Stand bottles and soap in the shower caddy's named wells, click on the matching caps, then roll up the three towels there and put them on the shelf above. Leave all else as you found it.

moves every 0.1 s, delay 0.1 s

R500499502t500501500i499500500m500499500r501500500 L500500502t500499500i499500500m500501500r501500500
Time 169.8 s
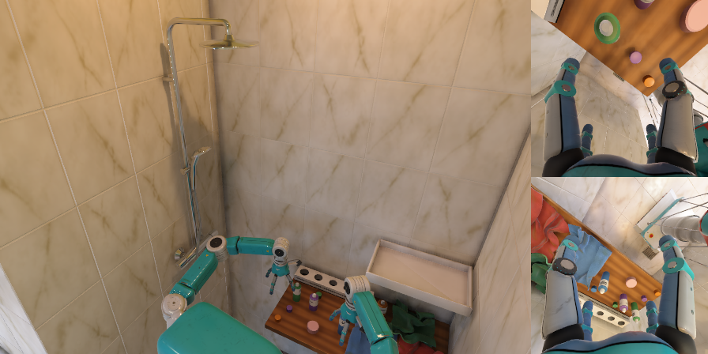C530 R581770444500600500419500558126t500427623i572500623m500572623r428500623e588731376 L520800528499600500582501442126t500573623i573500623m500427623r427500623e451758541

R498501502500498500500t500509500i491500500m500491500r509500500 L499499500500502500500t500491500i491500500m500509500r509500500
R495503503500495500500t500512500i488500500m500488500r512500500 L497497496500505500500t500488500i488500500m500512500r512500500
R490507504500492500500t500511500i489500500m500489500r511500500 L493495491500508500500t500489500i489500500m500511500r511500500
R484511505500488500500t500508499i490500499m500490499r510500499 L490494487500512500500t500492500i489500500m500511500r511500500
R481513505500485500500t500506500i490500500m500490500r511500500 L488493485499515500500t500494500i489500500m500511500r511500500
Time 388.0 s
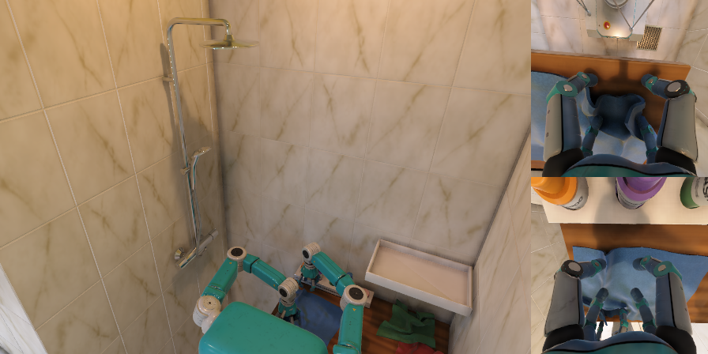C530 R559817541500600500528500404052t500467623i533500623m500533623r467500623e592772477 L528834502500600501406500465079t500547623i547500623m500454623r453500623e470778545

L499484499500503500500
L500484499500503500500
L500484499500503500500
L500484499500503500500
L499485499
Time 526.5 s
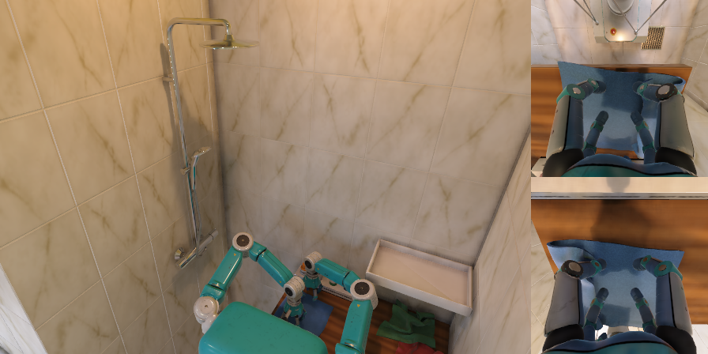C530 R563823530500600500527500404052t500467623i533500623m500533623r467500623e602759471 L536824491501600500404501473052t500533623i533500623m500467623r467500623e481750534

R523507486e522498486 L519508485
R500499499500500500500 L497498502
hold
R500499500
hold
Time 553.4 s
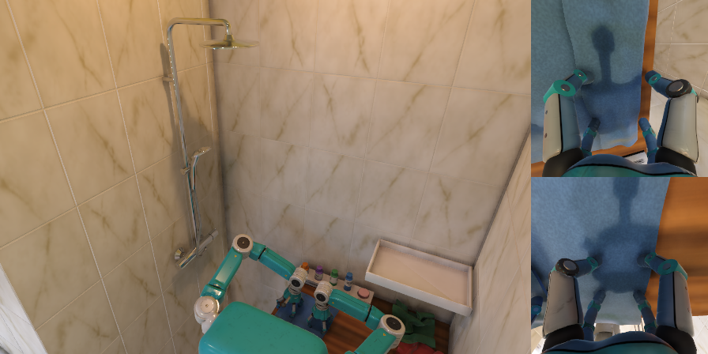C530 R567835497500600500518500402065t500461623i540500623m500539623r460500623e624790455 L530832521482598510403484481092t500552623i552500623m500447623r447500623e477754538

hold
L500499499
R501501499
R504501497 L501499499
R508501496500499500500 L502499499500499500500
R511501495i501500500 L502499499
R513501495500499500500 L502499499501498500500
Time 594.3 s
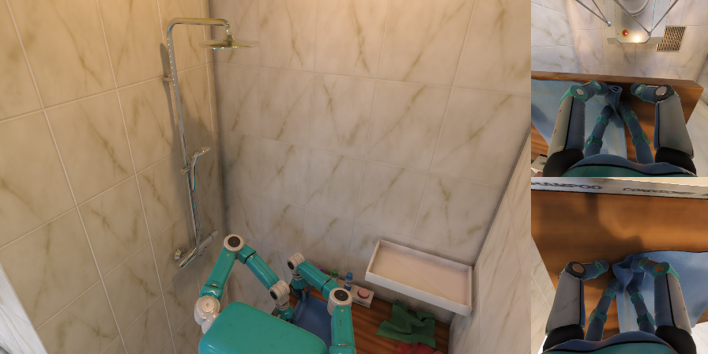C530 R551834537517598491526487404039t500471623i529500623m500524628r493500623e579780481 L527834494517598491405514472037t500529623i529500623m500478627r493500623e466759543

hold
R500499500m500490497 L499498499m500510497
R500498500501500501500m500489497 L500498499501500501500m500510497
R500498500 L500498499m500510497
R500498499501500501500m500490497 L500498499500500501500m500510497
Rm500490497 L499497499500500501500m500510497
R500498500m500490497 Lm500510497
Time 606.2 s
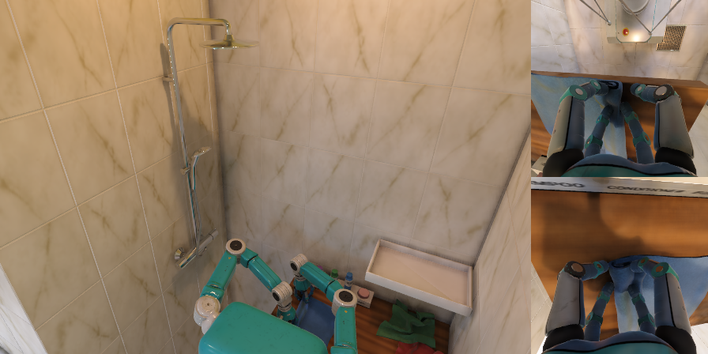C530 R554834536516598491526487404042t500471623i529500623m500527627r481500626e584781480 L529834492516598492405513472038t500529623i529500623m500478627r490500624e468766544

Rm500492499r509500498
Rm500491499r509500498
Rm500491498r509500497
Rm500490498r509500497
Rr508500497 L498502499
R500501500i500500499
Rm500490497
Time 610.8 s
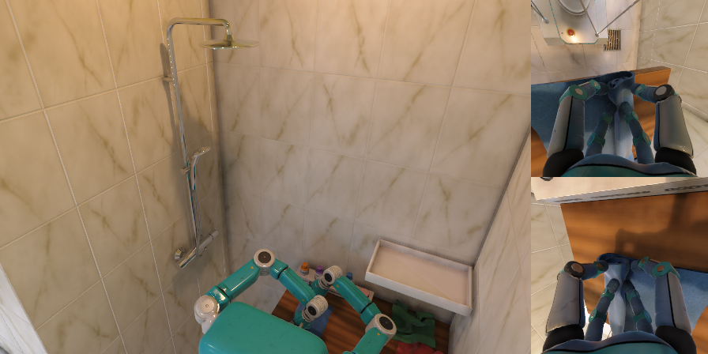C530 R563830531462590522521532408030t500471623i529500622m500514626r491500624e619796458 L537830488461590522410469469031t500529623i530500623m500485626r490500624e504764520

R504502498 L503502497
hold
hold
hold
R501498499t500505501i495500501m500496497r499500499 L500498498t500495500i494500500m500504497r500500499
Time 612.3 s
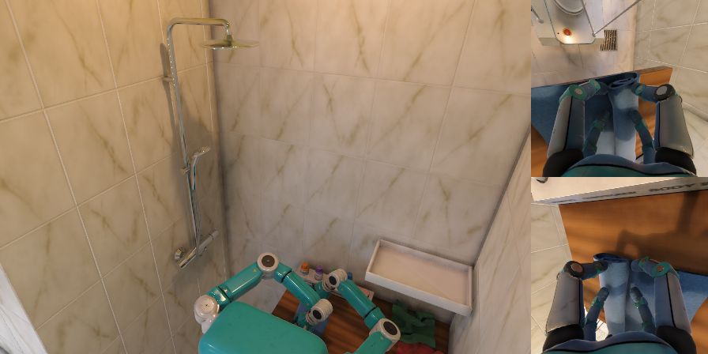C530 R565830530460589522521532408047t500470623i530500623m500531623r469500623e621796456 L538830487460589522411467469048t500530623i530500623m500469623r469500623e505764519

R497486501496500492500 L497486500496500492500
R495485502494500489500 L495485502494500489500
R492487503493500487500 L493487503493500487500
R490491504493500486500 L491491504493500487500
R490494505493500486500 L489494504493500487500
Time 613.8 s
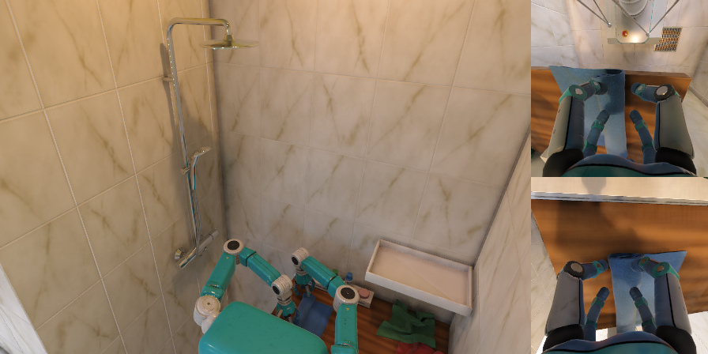C530 R554824536515598492527488404047t500470623i530500623m500531623r469500623e585775480 L528824492515599492405512472048t500530623i530500623m500469623r469500623e467767545

hold
hold
R500501498 L500501498
R500503497 L501504497
R499507497 L501507496
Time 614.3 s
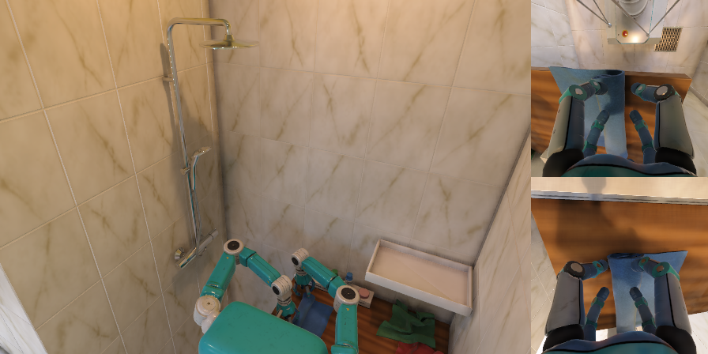C530 R554825535515599492527488404047t500470623i530500623m500531623r469500623e586776479 L528825492515599492405512472048t500530623i530500623m500469623r469500623e467768545

R498509496 L501509496
R498510496 L501510495
R499510496 L501511495
R499511497 L500511497
R500511498 L500511498
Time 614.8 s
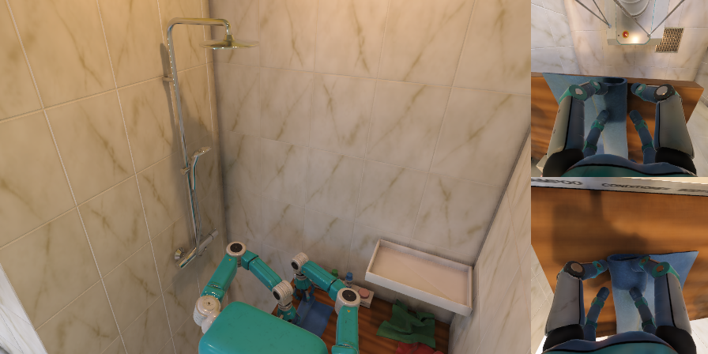C530 R554831534515599492527488404047t500470623i530500623m500531623r469500623e587779479 L529831490515599492405512472048t500530623i530500623m500469623r469500623e469772544

R500508499 L500508498
R500505499 L500506499
R500503499
Rm500499500
Lm500500501
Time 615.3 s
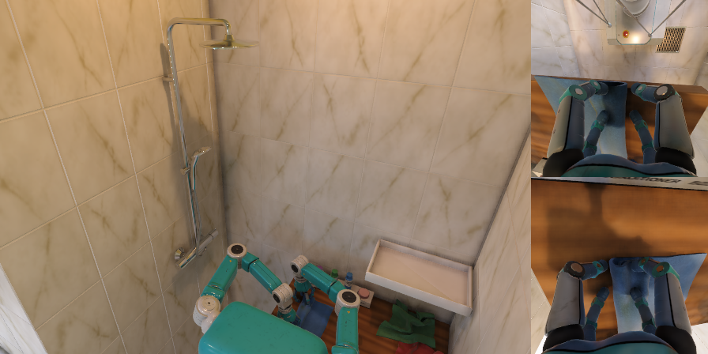C530 R554834533516598492527488404048t500470623i530500623m500531623r469500623e587781479 L529834490516598492405513472047t500530623i530500623m500469623r469500623e470774544

Ri501500500
Rm500499500 Li501500500
Lm500506501r506500501
Lm500505501r505500501
Li501500501m500505501r505500501
Lm500505501r505500501
Rm500498500 Lm500505501r505500501
Lm500505501r505500501
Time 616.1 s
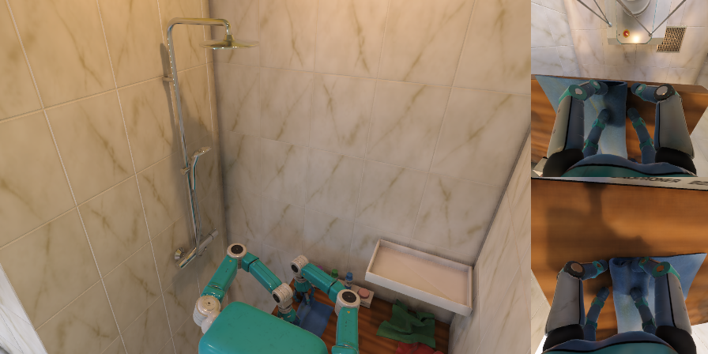C530 R554834533516598492527488404048t500470623i530500623m500531623r469500623e587781479 L529834490516598492405513472045t500530623i530500623m500471625r475500625e470773544

Ri502500500 Li501500500m500505501r505500501
Rm500498501 Lm500505501r505500500
Lm500505501r506500500
Ri501500501 Lm500505501r507500499
Lm500506500r508500498
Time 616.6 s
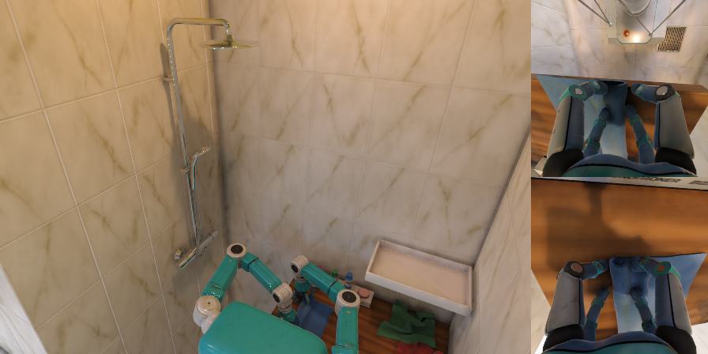C530 R554834533516598492527488404047t500470623i531500623m500531623r469500623e587781479 L530833490516598492405513472044t500530623i530500623m500472627r482500626e470773544

Lm500507499r509500497
Lm500508499r509500497
Rm500498500 Lm500508499r508500497
Rm500493500r506500500 Lm500508499r506500498
Rm500495501r505500501 Lm500509499
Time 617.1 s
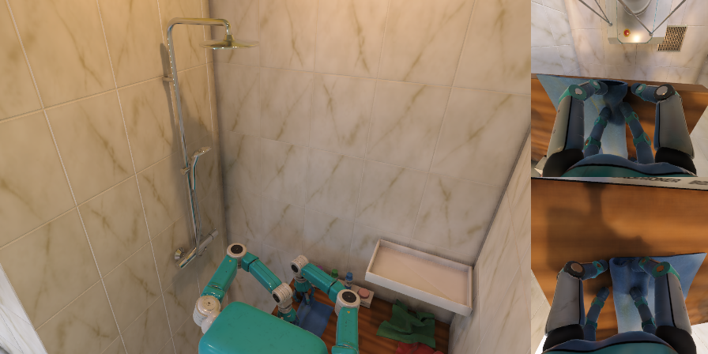C530 R554833533516598492527488404047t500470623i530500623m500530624r469500623e587781479 L530833490516598492405514472043t500530623i531500623m500473627r492500623e469773544

Rm500495501r505500501
Rm500495501r505500501 Lm500509498
Rm500495501r505500501 Lm500510498
Rm500495501r505500501
Rm500495501r505500501
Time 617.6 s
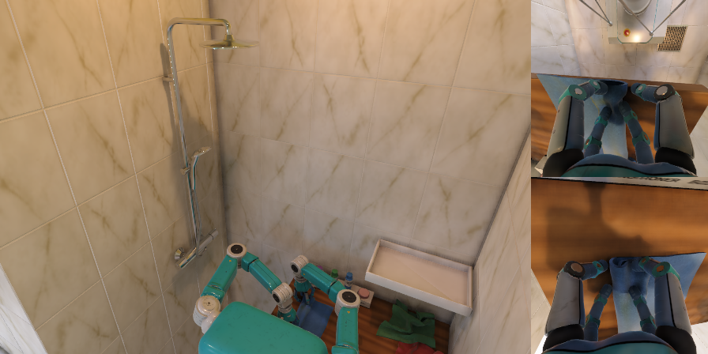C530 R554833533516598492527488404045t500470623i531500623m500529626r477500625e587781479 L530833490517598492405514472042t500530623i531500623m500474628r493500623e469773544

Rm500495501r505500500 Lm500510498
Rm500494501r506500500
Rm500493500r507500499
Rm500492499r507500498
Rm500491499r508500498
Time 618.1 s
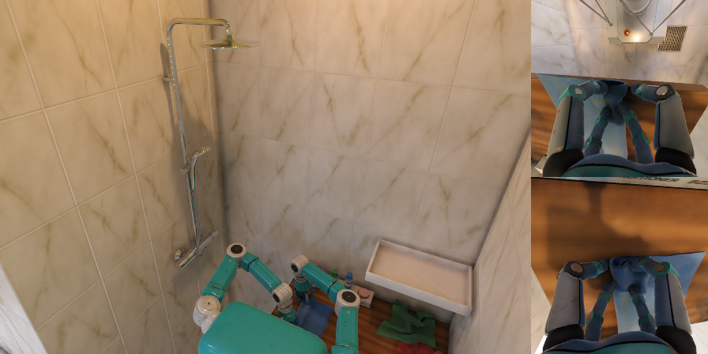C530 R554833533516598492527488404044t500470623i531500623m500528627r484500625e587780479 L530833490517598492405514472042t500530623i531500623m500474628r494500623e469773544

Rr508500497
R500503501m500491498r508500498
Rm500490498
Rr504500499
hold
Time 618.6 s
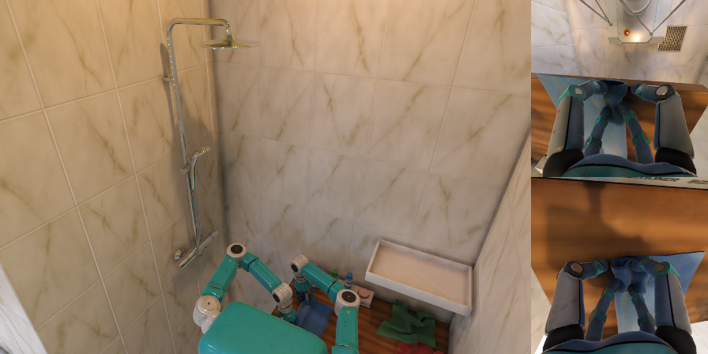C530 R554833533516598491527487404043t500470623i531500624m500526628r493500623e587780479 L530833490517598492405514472042t500530623i531500623m500475628r494500623e469773544

hold
Rm500490498
R500502501 L498503499
hold
R500502500 L498502499m500510497
Rm500490498
R500501501
R500501501m500490498 L498502499
Lm500509498
Rm500489497
hold
Lm500510498
hold
R498501502 L497502501
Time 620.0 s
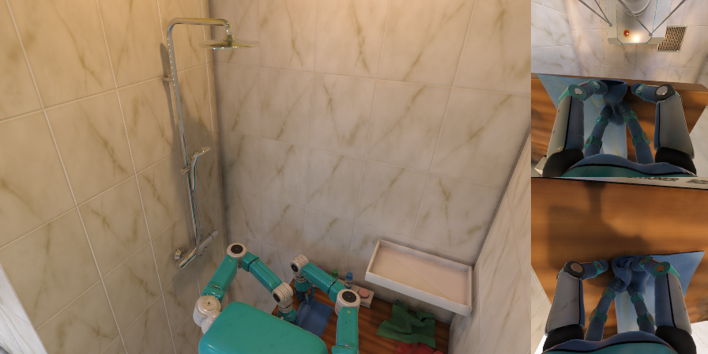C530 R554833533516598492527488404041t500470623i531500624m500525628r493500623e587780479 L530833490516598492405513472041t500530623i531500623m500476628r494500623e470773544

R496500504501500501500 L494501503500501502500m500511497
R492500506501500502500 L491500505
R490499508502500502500m500490497 L489500506501500503500m500511497
R489498509502500502500m500490497 L488499507
R490497509502500502500 L488499507501500503500m500510497e490494503
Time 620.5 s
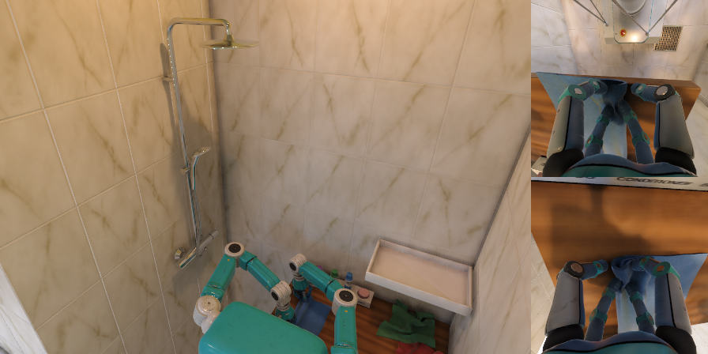C530 R550832536513599493527489404037t500470623i531500624m500520627r494500623e583780480 L526832493514599493405512473038t500530623i531500623m500479627r494500623e466772545

R490497509502500502500m500491497 L488499507501500503500m500510497
R489497508502500502500m500491497 L489498507501500503500m500510497
R490495508502500503500m500491497 L489497508501500503500m500510496
R492493507502500503500 L490496507501500503500m500510496
R498490503502500504500m500491497 L495493503502500504500m500510496
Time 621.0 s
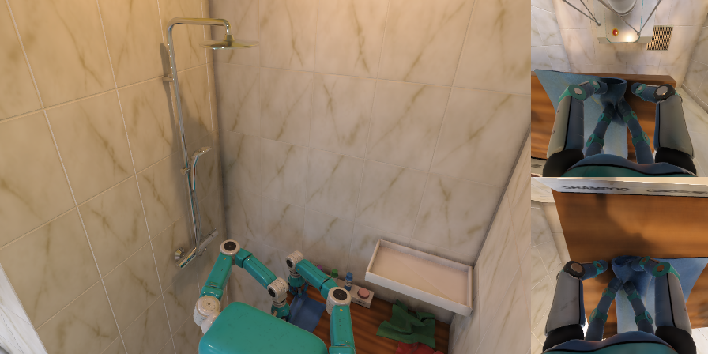C530 R545830541508600496527494404033t500470623i531500624m500516626r494500623e577779481 L520831498509599495404508473033t500530623i531500623m500484626r494500623e461769546

R503488498503500505500m500491497 L500489499503500506500m500509497
R508489495504500506500m500491497 L506489496503500507500m500509497
R509491494504500507500m500490496 L509491494504500507500m500509497
R510493494503500507500 L510494493504500507500m500510496
R512494493503500508500 L510495493504500507500
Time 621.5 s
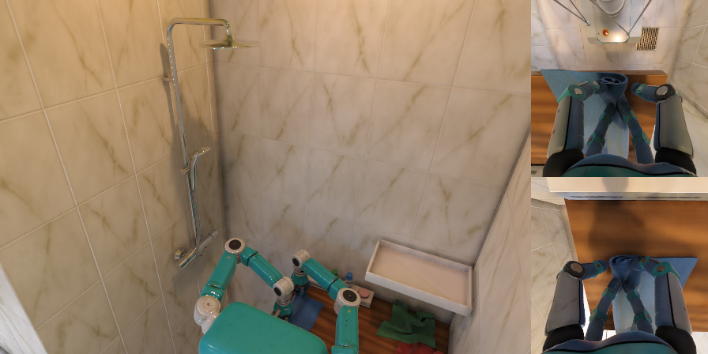C530 R548826539498600502527502404031t500470623i531500624m500514626r494500623e589779478 L524827496498600501404498473031t500530623i531500623m500485626r494500623e471764543

R512495493504500508500 L511496493504500508500
R512496493504500507500 L511497492504500508500
R512497493504500507500 L511498492504500507500
R512498493504500508500 L511498493504500507500
R513500492504500508500 L511499493504500508500
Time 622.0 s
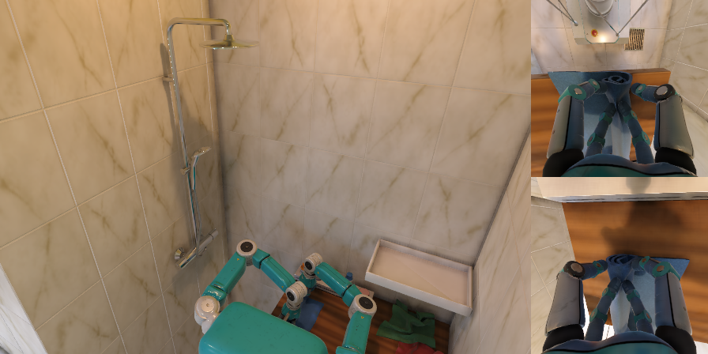C530 R554825536484598510526514404031t500470623i531500624m500514626r494500623e604783472 L529826493484598509405487472031t500530623i531500623m500486626r494500623e485762536

R513500492504500508500 L511500492505500508500
R512501493504500507500 L511502492504500507500
R511502493504500507500 L511503493504500506500
R511503494503500506500 L511503494504500506500
R511504493503500506500 L511503493504500506500
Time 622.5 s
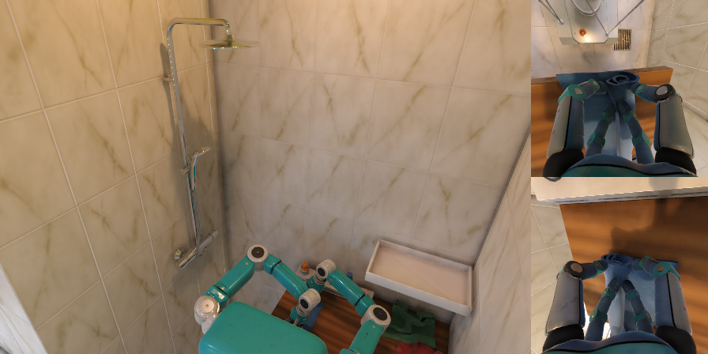C530 R561827532470594517523525406031t500470623i531500624m500514626r494500623e615789464 L536828489470594517408476471031t500530623i531500623m500486626r493500623e497762527

R510505494503500506500 L510504493503500506500
R510506494503500505500 L508506493503500505500
R507505496502500503500 L506505495502500503500
R505503497501500502500 L505503496501500502500
hold
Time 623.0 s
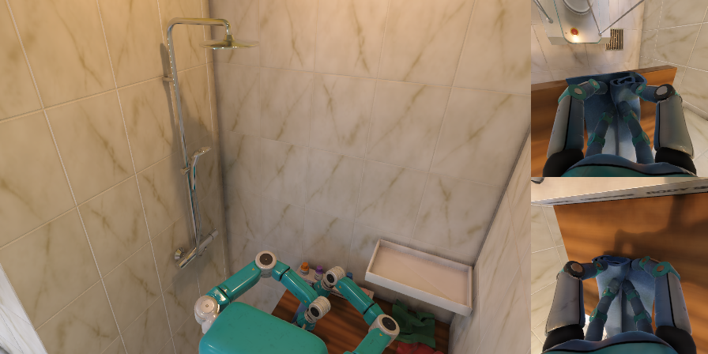C530 R565830530464591520522530407031t500470623i531500624m500514626r494500623e620794458 L539830487463591521410470469031t500530623i531500623m500486626r493500623e504764520

R501499499501500501500
hold
R500499499500500500500
Rt500503500i495500499m500504497r487500500 Lt500497500i496500500m500496498r488500501
R500498500t500498500i500500499m500522496r468500498e498502501 L500498499t500502500i501500500m500478496r469500499
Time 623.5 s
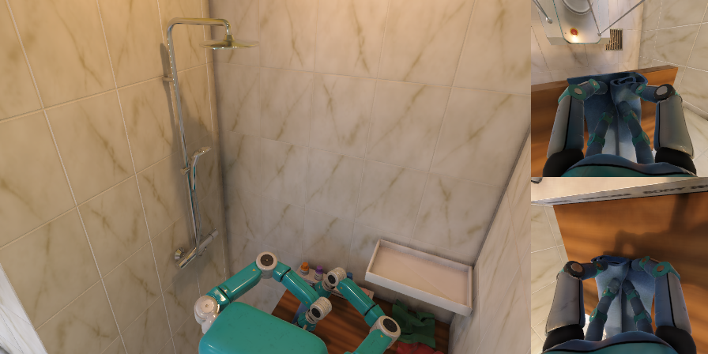C530 R565830529463591521522530407030t500470623i531500623m500514625r492500623e621794457 L540830487463591521410470470031t500530623i531500623m500485625r492500623e504765520

Rt500498500i501500500m500525495r465500497e499503500 Lt500502500i501500500m500476495r466500497
R500498498m500518498r479500499 L501498499m500483498r479500499
R500498498m500505501r496500501 L501498499m500495500r495500500
Rt500501500i498500500m500501502r500500502 Lm500502502r503500502
R500498499t500506499i492500498m500493500r507500500 Lt500496499i494500499m500503501r503500501
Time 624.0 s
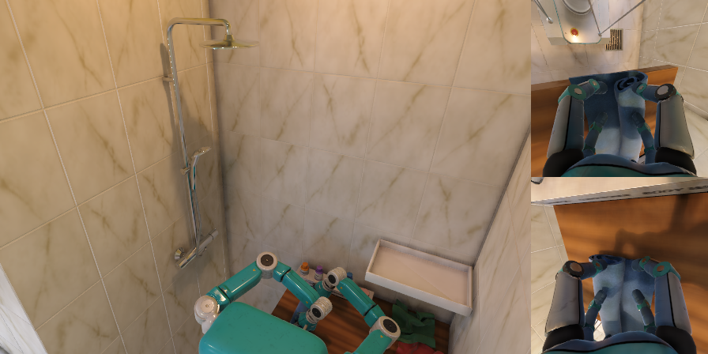C530 R566829529463591521522530407053t500469623i531500623m500535623r464500623e621795457 L540830487463591521410470470052t500532623i532500623m500466622r465500622e504764519

Rt500499500i501500500m500498501r502500501 Lt500491497i487500496m500509498r509500498
Rt500503500i496500499m500497500r504500500 Lt500489497i484500495m500512496r512500497
Rt500506498i492500497m500492498r508500498 Lt500494499i491500498m500508498r507500498
Ri491500498m500493498 Li498500500m500502500r502500500
Rt500504499i495500499m500496499r504500499 Lt500500501i502500502m500498502r498500501
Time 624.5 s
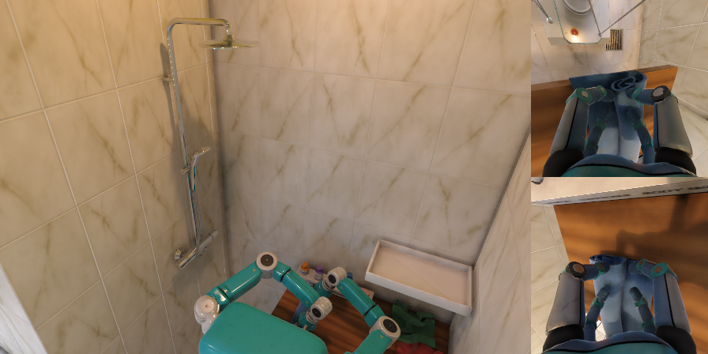C530 R566829529463591521522530407037t500476621i522500621m500527621r473500621e621795457 L540830487463591521410470470032t500522621i518500620m500476620r475500621e505764519

Rt500500501i499500501r500500501 Lt500500501i503500502
Rt500491502i511500502m500506502r494500502 Lt500501501m500498501r497500501
Ri511500502 Li502500501
Rr496500501 Lm500498501r498500501
hold
R500496499500500499500 L499496499500500499500t500500501i501500501r499500501
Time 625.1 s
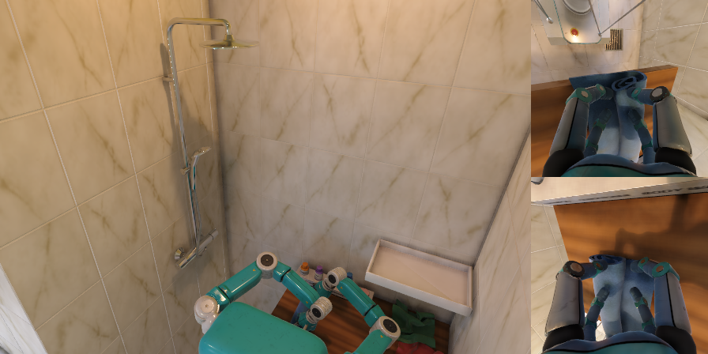C530 R566829529463591521522530407049t500468623i531500623m500531623r469500623e621795457 L540830487463591521410470470036t500523622i521500622m500473622r472500622e504764519

R500492499499500497500 L499492499499500497500
R498488500497500494500 L499487500497500494500
R496485501495500491500 L497484501495500491500
R493485503494500488500 L493485503494500489500t500509500i510500500m500495500r497500500
R490489505493500487500 L490489504493500488500e474493522
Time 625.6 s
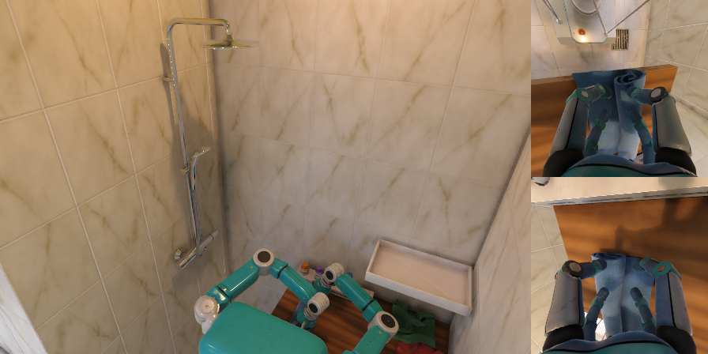C530 R565824530473595516524523406050t500468623i531500623m500532623r468500623e616787463 L539825487473595515407478471037t500523623i522500623m500473623r471500623e498761526

R487493506493500487500 L488493505493500488500r498500500
R487495506494500487500 L487494506493500488500
R487496506494500487500 L487496506493500487500
R487498506493500487500 L487498506493500487500
R486500506493500487500 L487500505493500488500
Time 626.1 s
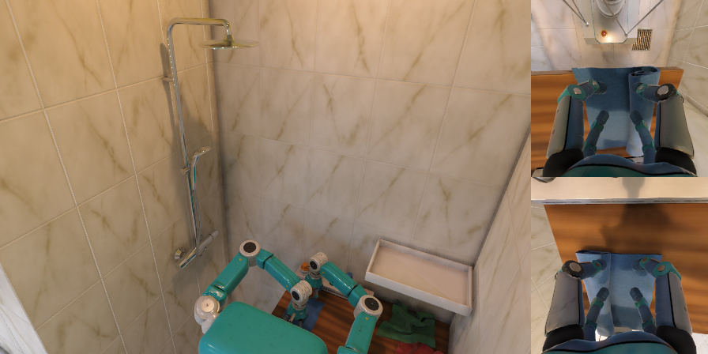C530 R559822533498600501527502404050t500468623i531500623m500532623r468500623e600778474 L533822491498600501404499473050t500532623i532500623m500468623r468500623e481762538

R487502506494500488500 L487500506494500488500
R489501505495500489500 L489501505495500489500
R492500504496500492500 L492501504496500492500
R495500502498500495500 L495500502497500496500
hold
